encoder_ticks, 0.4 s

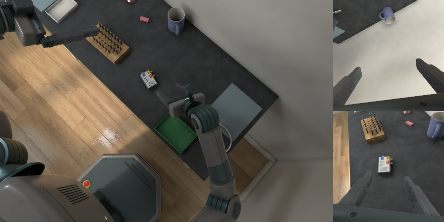R joints 49 16 -47 108 -115 78 5, 581 108 143, 12 72 -69, 91 -36 -21, 73. L joints 87 76 -34 140 83 -87 -141, 498 348 495, 85 -17 -50, 29 94 17, 128. Torso joints 692. Camera 371 -88 1015, 16 16 -97, 69 -72 0
2610,2227,1508,3274,745,2938,2101,73,3039,2917,1665,3639,2997,1055,445,128,692

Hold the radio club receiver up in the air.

2662,2101,1367,3159,616,2954,2056,73,3040,2916,1665,3639,2997,1054,445,128,692
